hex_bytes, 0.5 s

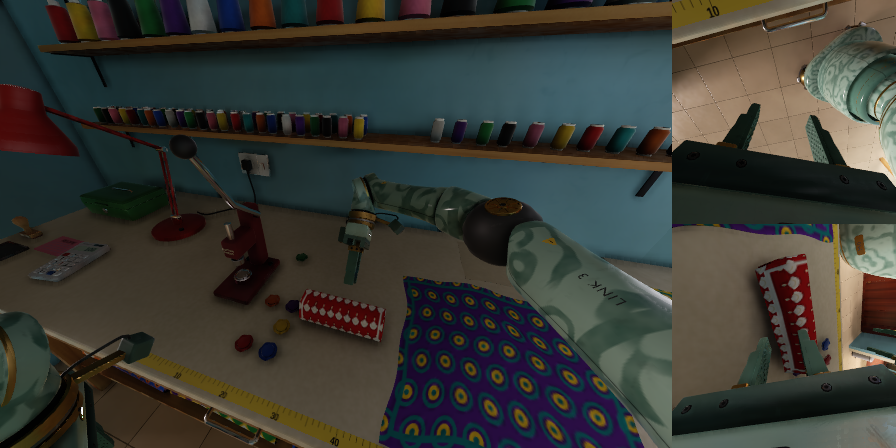R 34 378 370, -20 76 -62, -23 -65 -72, 36. L -277 392 68, 1 100 -7, 73 -6 -68, 59. Base. Head -12 32. Camera 592, 0 53 85, 100 0 0

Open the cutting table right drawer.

80298274EC147E87E46D680080080080080080075E800800800800800
